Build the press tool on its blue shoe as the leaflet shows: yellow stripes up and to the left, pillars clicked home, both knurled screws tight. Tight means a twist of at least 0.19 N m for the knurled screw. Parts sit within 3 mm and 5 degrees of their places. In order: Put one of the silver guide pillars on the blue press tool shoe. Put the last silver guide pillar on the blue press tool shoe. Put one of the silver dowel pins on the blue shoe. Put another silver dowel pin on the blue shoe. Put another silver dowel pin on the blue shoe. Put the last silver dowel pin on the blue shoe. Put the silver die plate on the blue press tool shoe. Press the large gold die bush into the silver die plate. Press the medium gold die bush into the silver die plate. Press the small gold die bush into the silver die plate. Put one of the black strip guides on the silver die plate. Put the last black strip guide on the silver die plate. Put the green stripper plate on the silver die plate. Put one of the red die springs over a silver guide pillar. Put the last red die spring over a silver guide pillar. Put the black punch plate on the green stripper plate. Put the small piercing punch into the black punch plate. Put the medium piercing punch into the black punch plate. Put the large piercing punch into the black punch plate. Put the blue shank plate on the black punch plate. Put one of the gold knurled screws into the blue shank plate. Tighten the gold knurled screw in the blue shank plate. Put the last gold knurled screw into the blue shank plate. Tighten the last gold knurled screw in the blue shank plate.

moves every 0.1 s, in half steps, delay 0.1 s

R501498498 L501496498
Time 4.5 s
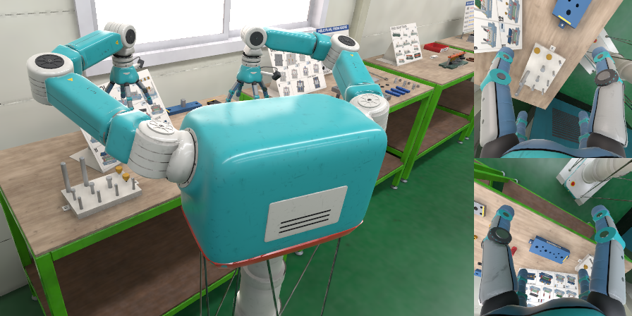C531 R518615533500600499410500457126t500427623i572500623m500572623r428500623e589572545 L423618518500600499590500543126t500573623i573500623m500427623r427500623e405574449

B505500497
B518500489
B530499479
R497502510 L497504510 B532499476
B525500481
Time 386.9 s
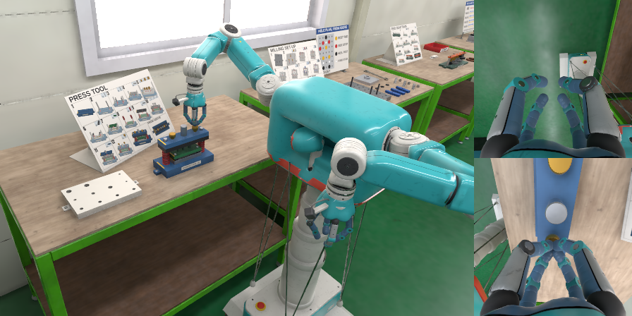C531 R472654566502600499489501599003t500492622i508500622m500508622r492500622e497589634 L569644411499600499401499511026t500520623i519500623m500481623r481500623e639598397

R500498500497382499500
R502498499499380498500
R502498499498382501500
R500496500498382501500
R501496502498380501500e499508503
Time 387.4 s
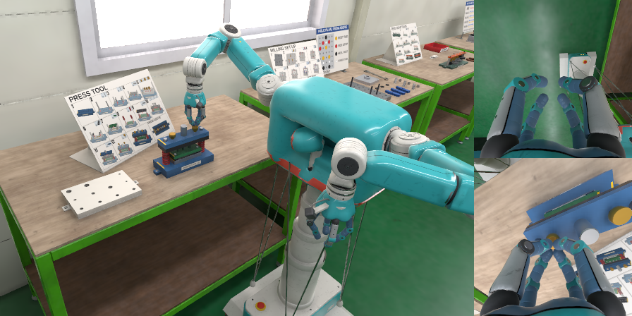C531 R472654566502600499403502525006t500490623i509500623m500510623r491500623e497589634 L569644411499600499401499511026t500520623i519500623m500481623r481500623e639598397

R501498502498380501500
R503498501500382500500
R503498501500382500500
R500498500498380501500
R500498500498380501500
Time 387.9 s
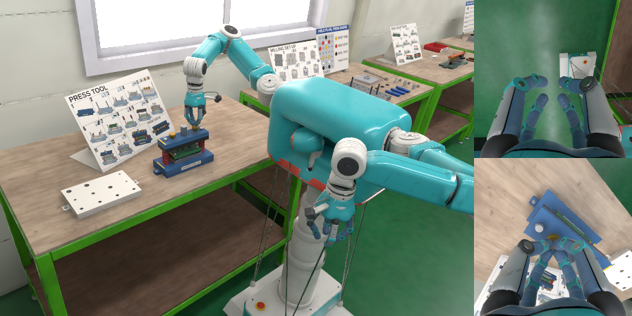C531 R472653566502600499436500424006t500490623i509500623m500510623r491500623e497590634 L569644411499600499401499511026t500520623i519500623m500481623r481500623e639598397

R501498502500382500500
R501498502500380500500
R500498500498380501500
R502498499498382501500
R503498501500380500500
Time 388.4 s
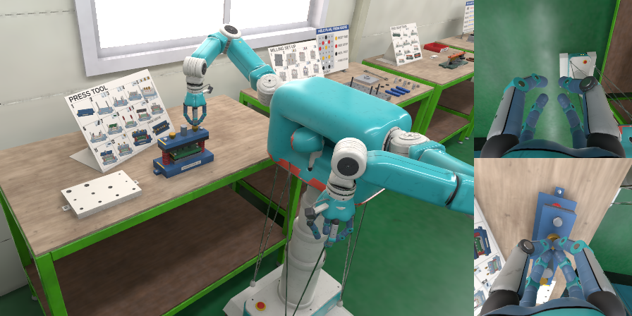C531 R472654566502600499530498405006t500490623i509500623m500510623r491500623e496590634 L569644411499600499401499511026t500520623i519500623m500481623r481500623e639598397

R501498502500380500500
R500498500498382501500
R500498500498382501500
R503498501498380501500
R503498501498382501500
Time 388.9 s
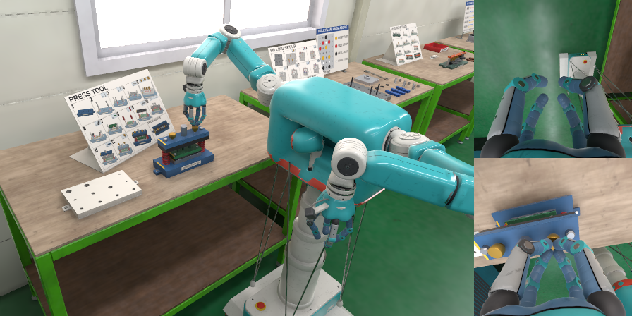C531 R472654566502600499600498496006t500490623i509500623m500510623r491500623e497590634 L569644411499600499401499511026t500520623i519500623m500481623r481500623e639598397

R501498502500380500500
R501498502500380500500
R500498500498390501500
R502508499498430501500
R503518501500484500500
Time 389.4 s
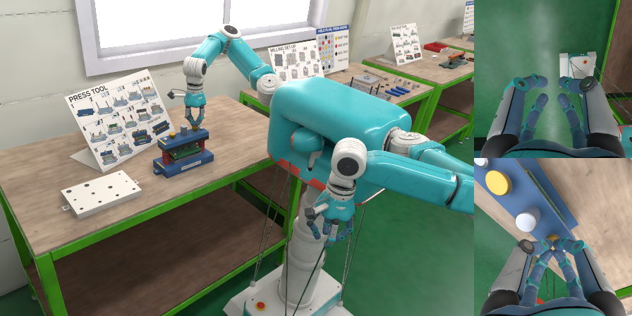C531 R472654566502600499553500585006t500490623i509500623m500510623r491500623e496590634 L569644411499600499401499511026t500520623i519500623m500481623r481500623e639598397

R501514502500546500500
R501510502502594499500e494510502
R501510502501616497500r499500500e494508500
R501510502501622497500
R501510502502622499500
